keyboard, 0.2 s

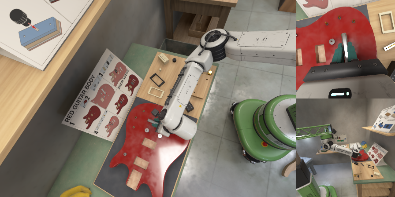R -91 730 151, -55 80 25, 41 0 91, 17. Base. Camera 1678, -17 92 36, 98 18 0

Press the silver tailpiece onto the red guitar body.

> f2 x17
